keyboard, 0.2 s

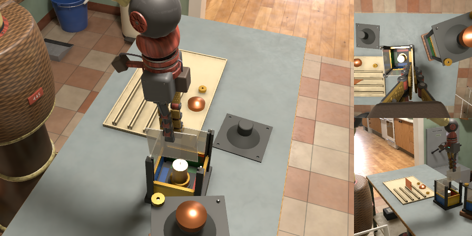R -1 598 530, 9 100 -3, -26 0 -97, 2. Base. Camera 881, 2 72 69, 100 -2 0

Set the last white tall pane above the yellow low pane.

> d2 f5 w2 j1 x2
